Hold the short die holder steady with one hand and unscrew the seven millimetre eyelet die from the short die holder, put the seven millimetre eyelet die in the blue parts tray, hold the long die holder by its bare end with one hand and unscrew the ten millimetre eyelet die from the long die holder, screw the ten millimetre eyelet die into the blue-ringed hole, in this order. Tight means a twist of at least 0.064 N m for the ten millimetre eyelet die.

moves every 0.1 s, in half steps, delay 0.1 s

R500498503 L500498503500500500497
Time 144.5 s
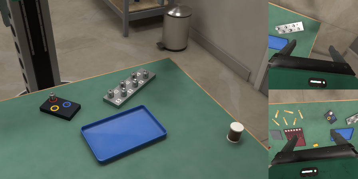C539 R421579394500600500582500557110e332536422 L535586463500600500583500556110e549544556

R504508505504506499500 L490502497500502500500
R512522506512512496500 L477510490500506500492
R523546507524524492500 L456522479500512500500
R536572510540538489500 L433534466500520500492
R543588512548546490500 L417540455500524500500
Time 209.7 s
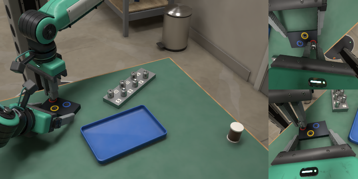C539 R451647406533551579592500462100e364585418 L445641416500600500418500557018e494571494

L501496502500490500500
hold
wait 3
L501496504
hold
hold
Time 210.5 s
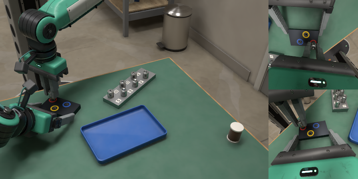C539 R451647406533551579592500461100e364585418 L445640415500600500414500551018e495570494

hold
R501498504500500500510
hold
hold
hold
R500488503 L501490504
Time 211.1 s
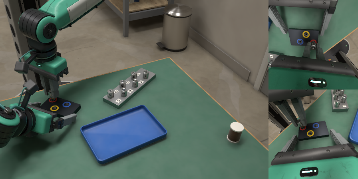C539 R451647406533551579592500462110e364585418 L445640415500600500414500551018e495570494

R500472503 L501476504
R500452503498502504500 L501456502
R498438504499506511500 L501438502
R496438501498518530492 L501428502
R494456499498534552500 L503426500497498500500
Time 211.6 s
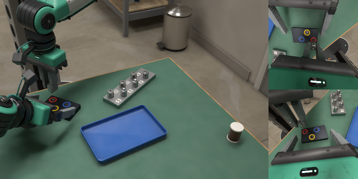C539 R451639406533553578591503460110e360580416 L445632415500600500414500551018e496566494

R492472496496548566492 L515430491490492497500
R492482496494554571500e496434495 L537434476479480493500
R492488496493558569493e504430499 L558450460468470492500
R494492495492562565500 L572472449457462493500
R494492495491564560493 L581488442449458494500
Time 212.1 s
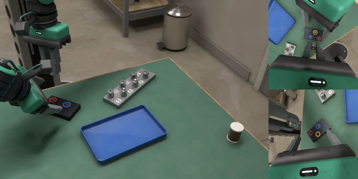C539 R449632405526575561545546424087e356559415 L454615408506598483407512535018e502555498

R491494495489568557500 L582494439446458496500
R489496496486570554493 L582494439444460500500
R491494495485572549500e508458507 L580494440444460503500
R491494495484576545493e504470505 L581500442442462507500
R489496493484578541500e501478504 L580508440442466510500
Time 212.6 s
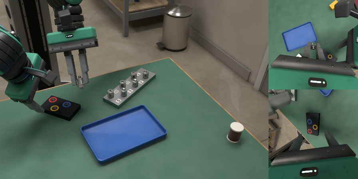C539 R446630402516591538468541415066e356545417 L475613391520580443402517489018e512557503

R489496493481580538493e506480505 L570530450447472511500
R492494493477580533500e508484504 L555560463458480508500
R492496496477580528493e508486504 L534584479472488507500
R491496495476580521500e510490503 L515594491485494504500
R492500496478570517500e512494503 L503584500
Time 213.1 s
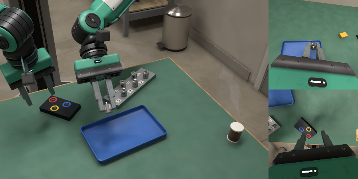C539 R443630400505599511410509458052e356540418 L490627380528557423406500467018e514574505

R495502496485548509500e512506499 L498562504
R497504500491526505500e508514497 L501534504
hold
R500500503498502501497
hold
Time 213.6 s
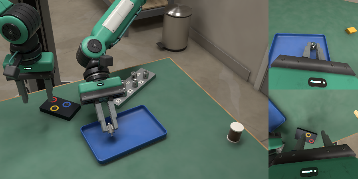C539 R442631399500600500401500487052e357541418 L490639380528556422406500466018e512580504

hold
hold
L500498503
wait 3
L500510503
L500522503
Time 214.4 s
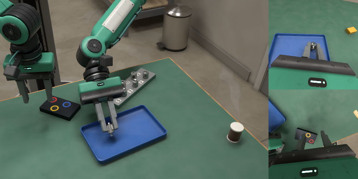C539 R442631399500600500401500487049e357541418 L490639380528556422406500466018e512580504

L500524503
L501516504
L501508504
L500504503
L500502503
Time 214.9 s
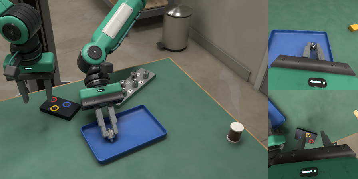C539 R442631399500600500401500487049e357541418 L490644380528556422406500466018e511584504

L500502503500500500514
hold
hold
hold
L501494504
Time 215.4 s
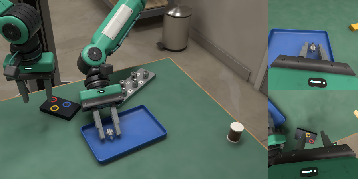C539 R442631399500600500401500487049e357541418 L490645380528556422406500466032e511584504

L499482506
L499466508
L498448514500502500500
R501496504500502500500 L503438523502504499506e527458512
R513498510500512500500 L512448549507514499500e551448533
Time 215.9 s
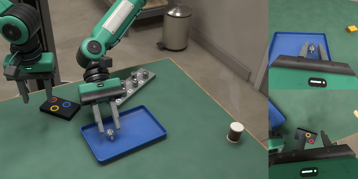C539 R442631399500600500401500487049e357541418 L490639381527556422406500467032e513581505

R531498517500524500496 L524466573514522499508e568450551
R558500529500542500500 L536482591517530499500e578450571
R581500539500558500497 L537494600518534501507e577454579
R593502544500568500500 L539498602516536501500
R594504546500572500496 L535502604514538502506
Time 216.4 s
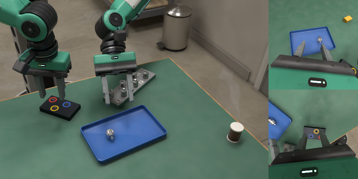C539 R454631404500600500401500516042e368539419 L496630399513565425401504487052e531567520

R594498543500572500500 L536496601511540501500e554446585
R593500544500570500496 L534496603511540501507e543440581
R591502546500570500500 L535496600510538503500e535448577
R590504544499570498497 L533496598505538504507e533468581
R588502541499568498500 L533496598502538503500e538506597
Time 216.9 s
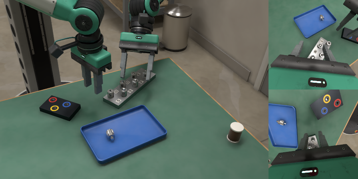C539 R479633415499600500432499573034e393541427 L506630426487572432403504523065e546554543

R584504539499564498500 L533496601501540504506e539546609
R562508530500548500500 L532500599499540506500
R538512519502530499500 L530506593496538505500
R513508507500514497500 L517518561498526504500
R500502500 L503526523500512503500
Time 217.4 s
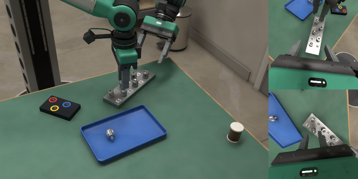C539 R499635424500600500476500597031e412546437 L517631453461571442417501556078e555565574

L494520502500504500500
R496498498500500500500
hold
hold
R497498502
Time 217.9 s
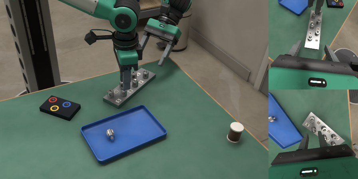C539 R499635423500600500477500597031e412545437 L517634454458571443419500559078e555567574

hold
R494498499 L496498498
R493498498 L495498496
R493498498 L495498496
hold
